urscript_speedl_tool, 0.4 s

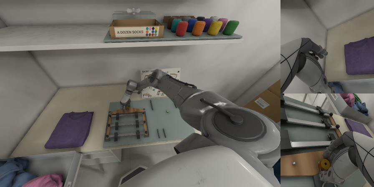R -126 731 525, 0 100 0, -62 0 -79, 36, tips 14 25 134, 26 77 135, 7 77 135, -11 43 71. L -604 364 91, 0 100 0, 48 0 -88, 104, tips 9 10 133, 25 -112 135, 6 -113 135, -11 -113 131. Base. Head -29 46. Camera 1536, 0 72 70, 100 0 0

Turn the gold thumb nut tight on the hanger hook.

speedl(in_tool([-0.001, 0.002, -0.002, 0.00, 0.00, 0.00]), a=5) # right
rq_move(168) # right
set_thumb([0.000, 0.000, 0.000]) # right
set_index([0.000, 0.000, 0.000]) # right
set_middle([0.000, 0.000, 0.000]) # right
set_ring([0.000, 0.000, 0.000]) # right
speedl(in_tool([0.000, 0.000, 0.000, 0.00, 0.00, 0.00]), a=5) # left
rq_move(0) # left
set_thumb([0.000, 0.000, 0.000]) # left
set_index([0.000, 0.000, 0.000]) # left
set_middle([0.000, 0.000, 0.000]) # left
set_ring([0.000, 0.000, 0.000]) # left
set_base([0.000, 0.000, 0.000])
set_head([0.00, 0.00])
